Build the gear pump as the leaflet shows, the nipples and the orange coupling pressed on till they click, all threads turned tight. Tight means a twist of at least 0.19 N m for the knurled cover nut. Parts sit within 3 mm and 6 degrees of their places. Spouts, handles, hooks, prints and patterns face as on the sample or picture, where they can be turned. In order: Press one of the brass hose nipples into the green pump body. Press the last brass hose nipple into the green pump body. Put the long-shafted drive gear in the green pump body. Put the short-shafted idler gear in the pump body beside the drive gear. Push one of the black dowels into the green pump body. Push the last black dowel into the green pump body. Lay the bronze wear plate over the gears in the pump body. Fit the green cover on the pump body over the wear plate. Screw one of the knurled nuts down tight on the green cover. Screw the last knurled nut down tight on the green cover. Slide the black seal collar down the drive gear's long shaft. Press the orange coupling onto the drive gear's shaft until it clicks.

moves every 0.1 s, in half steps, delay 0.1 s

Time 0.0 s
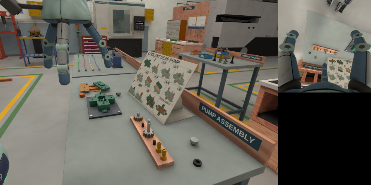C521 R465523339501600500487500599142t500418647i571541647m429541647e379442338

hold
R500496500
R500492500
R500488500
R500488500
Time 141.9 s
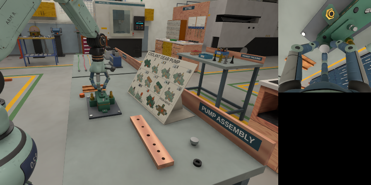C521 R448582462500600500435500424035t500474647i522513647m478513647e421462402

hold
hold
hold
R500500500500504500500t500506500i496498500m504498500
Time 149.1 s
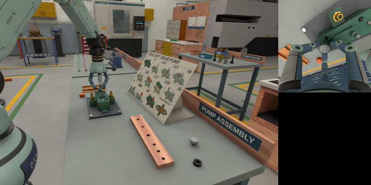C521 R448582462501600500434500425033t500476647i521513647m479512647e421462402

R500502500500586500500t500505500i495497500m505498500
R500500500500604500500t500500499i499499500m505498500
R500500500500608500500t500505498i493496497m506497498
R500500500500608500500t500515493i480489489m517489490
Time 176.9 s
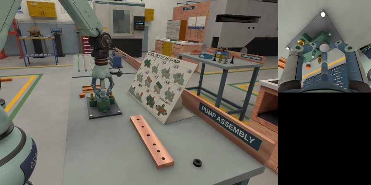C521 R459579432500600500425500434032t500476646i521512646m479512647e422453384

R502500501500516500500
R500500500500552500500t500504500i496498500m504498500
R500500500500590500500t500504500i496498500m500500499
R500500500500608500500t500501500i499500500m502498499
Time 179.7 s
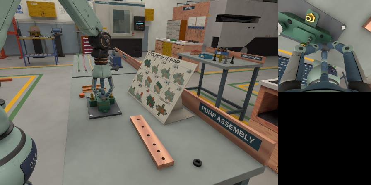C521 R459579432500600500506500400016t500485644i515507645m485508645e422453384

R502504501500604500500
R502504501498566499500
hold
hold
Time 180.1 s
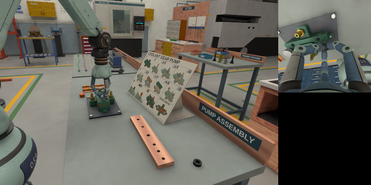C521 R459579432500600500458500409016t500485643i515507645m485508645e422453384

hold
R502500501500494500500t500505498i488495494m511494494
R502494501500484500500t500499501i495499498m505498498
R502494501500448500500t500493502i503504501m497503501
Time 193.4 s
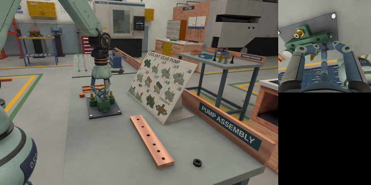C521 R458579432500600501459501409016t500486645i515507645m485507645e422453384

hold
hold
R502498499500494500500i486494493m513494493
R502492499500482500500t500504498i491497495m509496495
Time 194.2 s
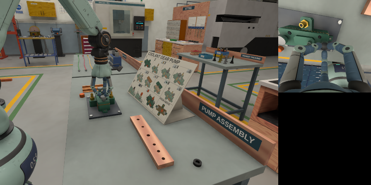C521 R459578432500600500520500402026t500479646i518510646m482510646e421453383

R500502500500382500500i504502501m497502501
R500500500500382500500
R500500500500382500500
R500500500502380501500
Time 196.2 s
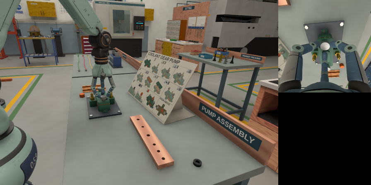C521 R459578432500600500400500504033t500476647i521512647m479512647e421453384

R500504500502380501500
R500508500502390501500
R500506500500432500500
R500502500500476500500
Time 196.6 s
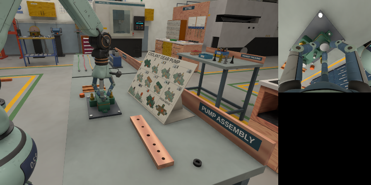C521 R459579432500600500422500438033t500476647i521512647m479512647e422453384

hold
hold
R500502500501506498500t500505500i496498500m504498500
R500502500500516500500
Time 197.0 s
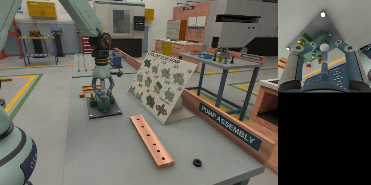C521 R459579432500600500424500435032t500477647i521512647m479512647e422454384

R500502500500552500500t500505500i495497500m504497500
R500502500500590500500t500505500i495497500m499500500
R500500500500606500500t500501500i495497500m499499500
R500502500498612499500t500505498i494497497m507495497
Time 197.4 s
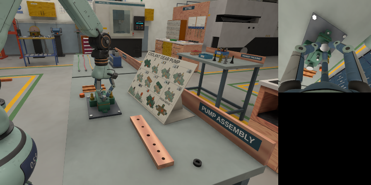C521 R459579432500600501401500486025t500481647i518510648m480512647e422454384

R500502500498614499500t500505497i492496496m510494496
R499502502500612500500m509495496
R500502500500610500500m507495497
R502500501500612500500i491498496m506496497
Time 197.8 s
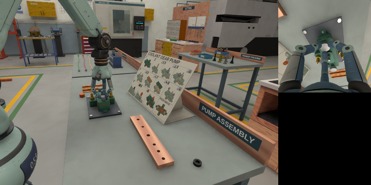C521 R459579432500600500417500557023t500482646i518508647m483511646e422454384

R502502501500610500500
R502502501500610500500i490499496m505496498
R502502501500610500500i493498497m505497498
R502504501500612500500t500503499i493498497m505497498
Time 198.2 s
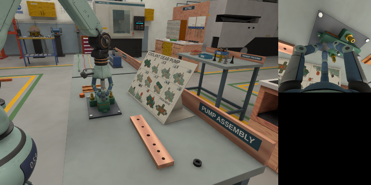C521 R459579432500600501486499599018t500485645i516508646m485509645e422453384

R502504501500610500500i492497497m506497498
R502504501500612500500t500503499i491497496m506496497
R502504501498612499500t500504499i490497496m507496497
R502504501500610500500t500505498i489496495m508496496
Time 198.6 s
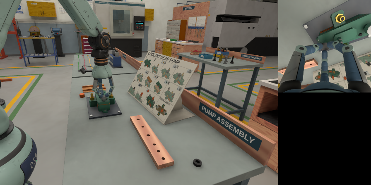C521 R459579432500600501564499577016t500486645i517507645m486508645e422453384

R502504501500610500500t500506497i488496494m509495495
R502504499500612500500t500507497i487495494m510495495
R502504501500612500500i486495493m511494494
R502504501500612500500t500509496i485494492m512494493
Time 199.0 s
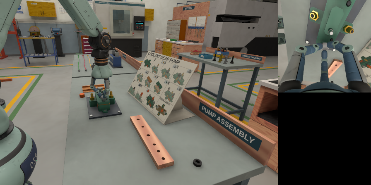C521 R459579432500600500600500494016t500485645i516506645m486507645e422453384

R502504501500610500500
R502504501498612499500
R502504501499610498500
R502504501499610498500
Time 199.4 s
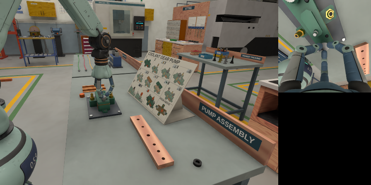C521 R458579432499600500570501429016t500485645i516506645m486507645e422454384

R504504499500610500500
R504504499500610500500
R504504499498612499500
R502504501498604499500
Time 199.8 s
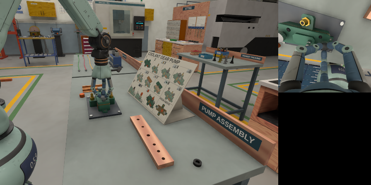C521 R459579432499600501485501401016t500486645i515507645m484507645e422454384

R502504499498564499500
R502504499
hold
R502504499501500498500
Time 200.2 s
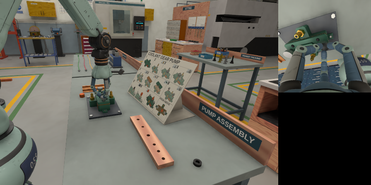C521 R459579432499600500457500410016t500486645i515508645m484507645e422454384

hold
hold
R502496499498494499500t500508496
R502490499498484499500t500504498i491495495m510497495
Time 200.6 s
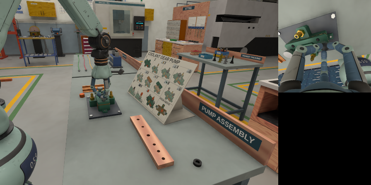C521 R459579432500600501457501410016t500486645i514508645m484507645e422453384

R502490499500452500500t500496500i500501499m502502499
R502492501500418500500t500491501i506504501m496505501
R500498500500400500500t500488503i511507504m490506504
R500500500500400500500
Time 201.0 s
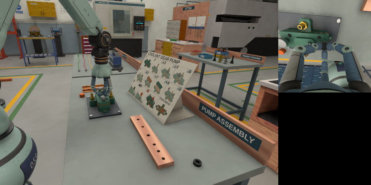C521 R459578432500600500509500400024t500479646i517510645m483510645e421453383

R500500500502400501500
R500502500502402501500
R500506500500402500500
R500508500500408500500
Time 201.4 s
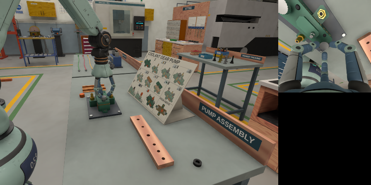C521 R459578432500600500574500433032t500476647i521512647m479512647e421453384

R500506500500442500500
R500502500500480500500
hold
R500500500500500500500
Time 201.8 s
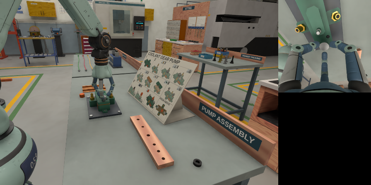C521 R459579432500600500589500454032t500476647i521512647m479512647e422453384

Rt500505500i496497500m505497500
R500502500500504500500
R500504500500516500500t500505500i496497500m505497500
R500504500500548500500t500501500i495498500m505497500
R502502501500580500500i495498500m501500500
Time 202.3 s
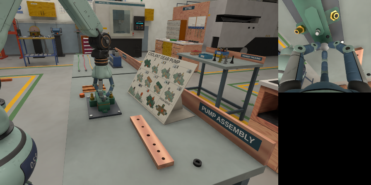C521 R459579432500600500580500440023t500480647i517509647m483510647e422454384

R502502501500596500500t500504498i496498498m505497497
R500502500500598500500t500507497i494496496m508495495
R500502500500598500500
R500502500500600500500i495498497
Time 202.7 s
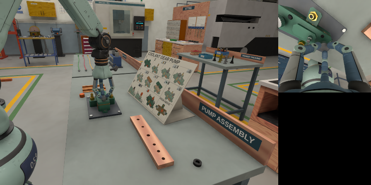C521 R459579432500600501521501402016t500484645i514507645m486509646e422453384

R501504502498600499500i495498498m507495497
R501504502498592499500t500503499i494498497m508494496
R501504502500560500500t500504499i493497497m509494496
Rt500505498i492496496m510493495
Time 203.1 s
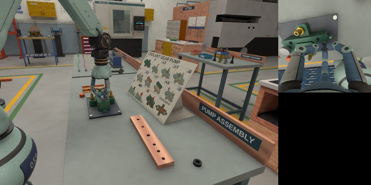C521 R459579432500600500460500408016t500485645i514507645m486510646e422454384

Ri491495495m511492494
Rt500506497i490495494m512491493
Rt500507497i489494494m513491493
Rt500508496i488493493m514490492
Ri487493493m515489491
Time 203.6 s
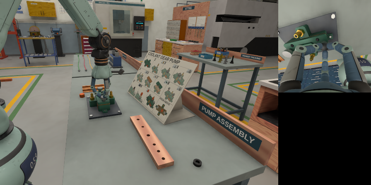C521 R459579432500600500459500409016t500485645i514507645m486510646e422454384

hold
R502500501500498500500t500506497i489494494m513491493
R502494501500494500500t500499499i497499498m504496497
R502492501501466498500t500491501i506504501m495502500
R501492502501426498500t500489502i509506502m492504501
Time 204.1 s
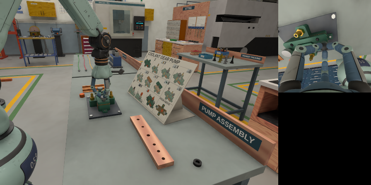C521 R459579432500600500469500405016t500483644i513507644m485509646e421453384

R502496501500404500500i510506502m491505501
R500500500500396500500m494503501
R500500500502394501500m498501500
R500500500502394501500
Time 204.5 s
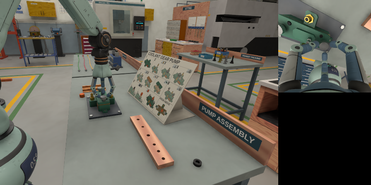C521 R459578432500600500533500406036t500474647i522513646m477513647e421453384

R500500500500396500500
R500500500500394500500
R500500500500394500500
R500500500500394500500
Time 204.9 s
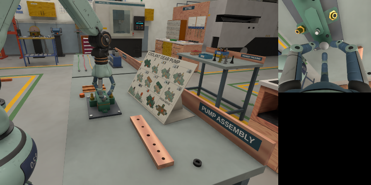C521 R459578432500600501590500457036t500474647i523513646m478513646e421453383

R500500500500394500500
R500500500500396500500
R500508500500424500500
R500522500500462500500
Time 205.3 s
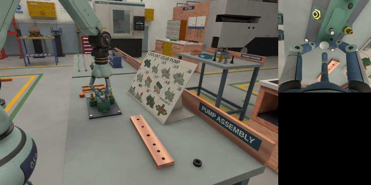C521 R459578432500600500595499531036t500474647i523513646m478513646e421453383

R500522500
hold
R500502500
hold
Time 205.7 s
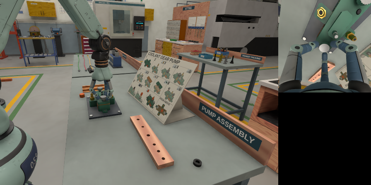C521 R459581432500600500592500539036t500474647i523513646m478513646e423454385

Rt500501500
Rt500505500i496498500m504498500
hold
Rt500505500i496498500m504498500
Rt500500499i496498500m504497500
Ri499499500m504497500
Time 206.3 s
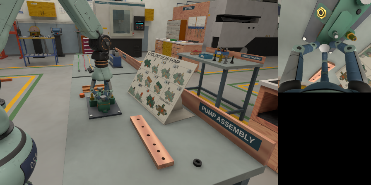C521 R459581432500600500592500539029t500477647i520512647m481511647e423454385

Ri501500500m504497500
Rt500506498i493496497m506497497
Rt500516494i481489490m517491490
Rt500521491i475486485m522488485
Rt500519491i477486486
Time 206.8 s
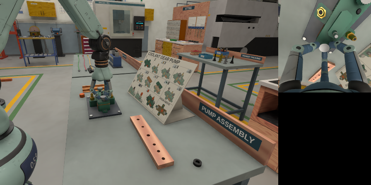C521 R459582432500600500592500539024t500479646i517511646m485509646e423454385

Rm521487486
hold
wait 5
R500500500500522500500
R500500500500544500500
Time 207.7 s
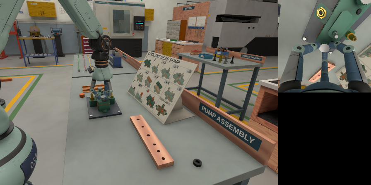C521 R459582432500600500592500539024t500479646i517511646m484509646e423454385

R500498500500552500500
R500498500500554500500
R500500500500554500500
R499500502500552500500
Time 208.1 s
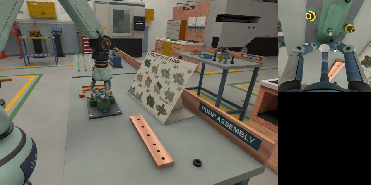C521 R459582432500600500600500499024t500479646i517510646m485509646e423454385

R501498502500552500500t500519491i477485485m522486486
R501498502500554500500t500522489i474483482m525484482
R501498502500554500500t500524487i471482479m527483479
R501498502500554500500t500525486i470482478m528482478
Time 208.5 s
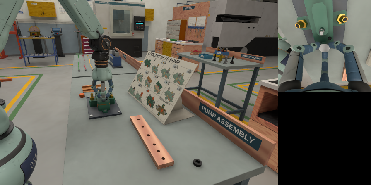C521 R459582431500600500592501460023t500479646i518510646m485509646e423454385

R501498502500552500500
R503498503501554498500i469483478m527482479
R503498503499552498500
R503498503500552500500
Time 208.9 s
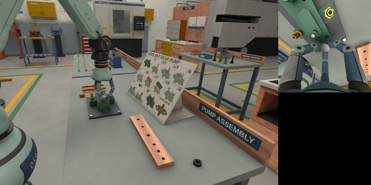C521 R458582431500600501572501431023t500479646i518508646m486510645e423454385

R505498504500554500500i467485478m525480480
R505498504500552500500
R505498504500540500500i466487478m523478480
R505498504500526500500
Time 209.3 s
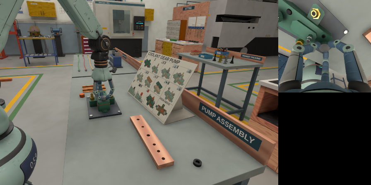C521 R458582431500600500542501409023t500479646i519507646m488512645e423454385

R504498501500520500500i467489478m523475478
R504498501501518498500i467491479m523474478
R504498501501518498500
R504498501500518500500t501525487i466493479m522472478
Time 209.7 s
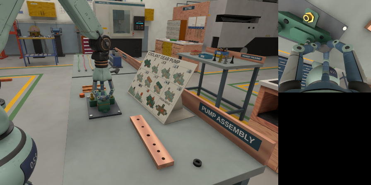C521 R459582432500600501525501403023t500479646i518505645m488514645e423454385

R504498501500520500500t501525487i466494479m521470478
R504498501500520500500
R502498501500520500500t501525487i465495479m521469478
R502498501500520500500t501525487i465496479m520468477
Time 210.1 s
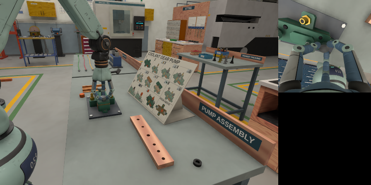C521 R459582432500600501513501401023t500479646i518504645m488514645e423454385

R500500500500496500500
Rt501525487i464497479m520467477
hold
R500500500t501525486i465498479m520466476
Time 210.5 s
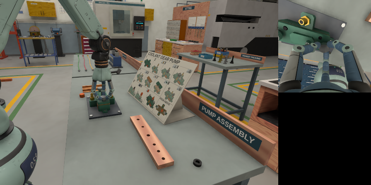C521 R459582432499600501512501401022t500479646i517505645m486513646e423454385

hold
Rt501520490i472496484m518473482
R500498500t500507497i491498496m507492496
Rt500499500i501500500m499501500
R500498500t500497500i502502500m497501500
Rt500496500i503503500m496501500
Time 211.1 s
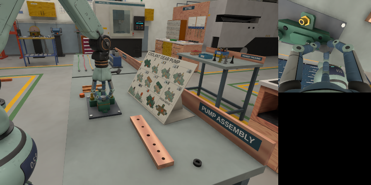C521 R459582432499600501512501401026t500478646i519505646m486515646e423454385

hold
hold
Ri502503500m496500500
R500498500t500499501i502504501m495500501
R500486500i502505501m495499501
